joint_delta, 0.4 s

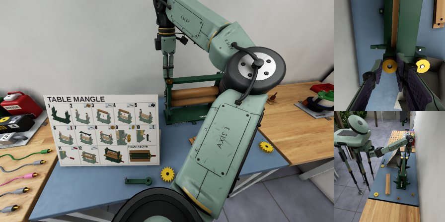R joints 54 122 -80 71 -62 108 113, 751 -110 276, 0 -1 -100, -100 -3 0, 25. Torso joints 599. Base. Camera 237 -15 514, 72 -13 -68, -18 -98 0

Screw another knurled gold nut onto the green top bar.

R504517477502521483947491 T498 B500500500
